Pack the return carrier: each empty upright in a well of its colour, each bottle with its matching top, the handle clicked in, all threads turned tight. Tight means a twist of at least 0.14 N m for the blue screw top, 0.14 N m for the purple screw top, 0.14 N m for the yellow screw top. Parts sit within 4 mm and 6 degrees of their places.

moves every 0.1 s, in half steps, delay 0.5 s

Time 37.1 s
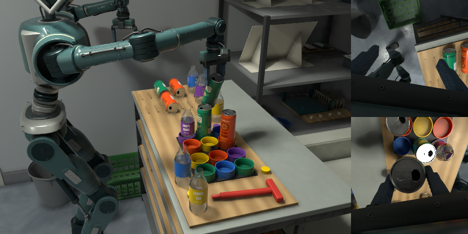C528 R538631558503600496414501449056e475581518 L429632711500600500597500476110e357595718

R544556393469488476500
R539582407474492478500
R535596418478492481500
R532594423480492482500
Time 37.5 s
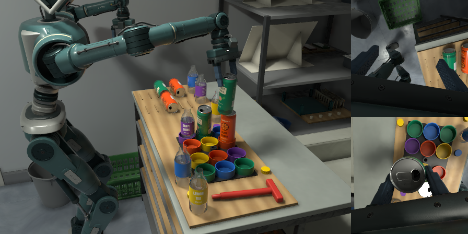C528 R548623532521594472419500441056e472575511 L429632711500600500597500476110e357595718

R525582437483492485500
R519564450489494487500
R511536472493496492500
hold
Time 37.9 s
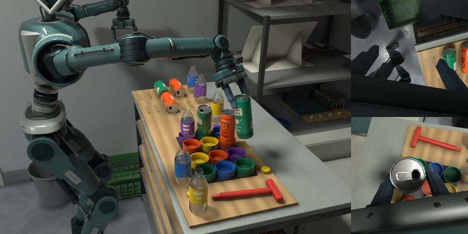C528 R557636510539581455425500434056e470580501 L429632711500600500597500476110e357595718

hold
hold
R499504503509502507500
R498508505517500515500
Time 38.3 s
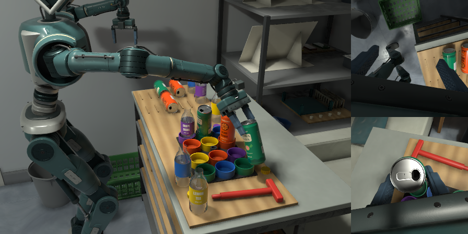C528 R562652498549571450428500430056e469588497 L429632711500600500597500476110e357595718

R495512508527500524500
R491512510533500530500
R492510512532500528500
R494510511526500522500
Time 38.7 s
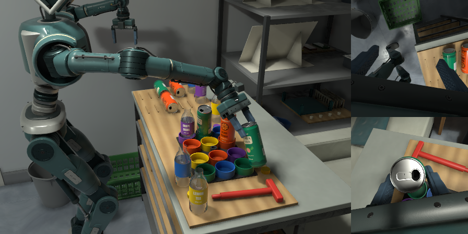C528 R562652497549571449428500430056e469589497 L429632711500600500597500476110e357595718

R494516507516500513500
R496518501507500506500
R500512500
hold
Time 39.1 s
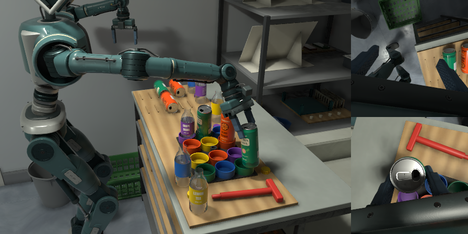C528 R560654498535587465428501431056e470590498 L429632711500600500597500476110e357595718

hold
hold
R499516498
R500530500
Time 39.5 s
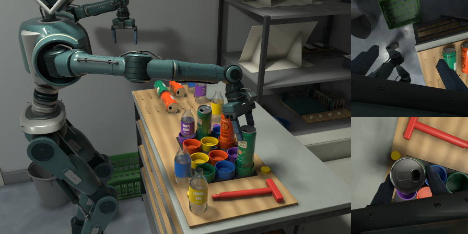C528 R559657499527593473427501431056e472593501 L429632711500600500597500476110e357595718

R500532500
R500522500
R499512498
R500506500
